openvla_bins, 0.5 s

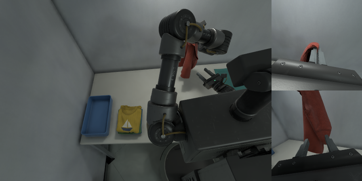R 451 -125 1008, -48 -69 54, 87 -47 16, 54. L 358 -348 861, 6 -66 75, 99 -6 -13, 4. Base. Camera 1074, -14 -55 -83

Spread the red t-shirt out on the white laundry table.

127 127 129 128 128 128 125 127 127 129 128 128 128 12 128 128 128
